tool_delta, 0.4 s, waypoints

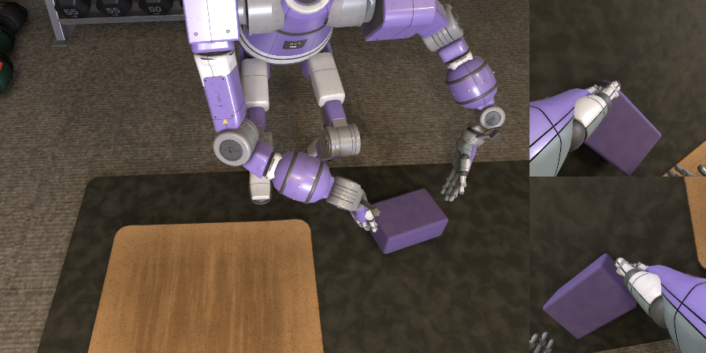R 307 1007 773, 78 25 58, -24 97 -10, 29, tips 56 104 74, 27 143 97, 5 153 102, -18 145 97. L 478 1005 857, -90 31 -32, -38 -90 20, 30, tips 56 -104 74, 27 -143 97, 4 -155 100, -17 -145 97. Camera 1233, -2 76 65, 100 2 0

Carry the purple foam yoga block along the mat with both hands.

R500500500500500500501t501500500i500501499m500499501r500500500 L504498497501502498501t501500500i500500500m500500500r500501501
